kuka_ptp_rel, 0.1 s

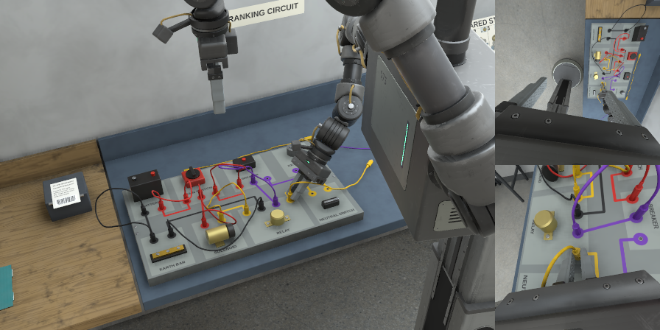R joints -25 69 -53 122 25 -24 40, 256 -356 51, 59 26 -76, 40 -92 0, 13. L joints 153 -16 -129 81 -31 68 -157, 450 -80 590, 0 0 -100, 0 -100 0, 110. Torso joints 932. Base. Camera 470 828 1135, -6 -78 -63, -99 12 -5

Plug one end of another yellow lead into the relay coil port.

R: PTP_REL {A1 -0.23, A2 0.04, A3 -0.01, A4 -0.06, A5 0.35, A6 0.23, A7 -0.15}
R: GRIP(27.6)
L: PTP_REL {A1 0.03, A2 0.01, A3 0.05, A4 0.05, A5 -0.01, A6 -0.02, A7 0.03}
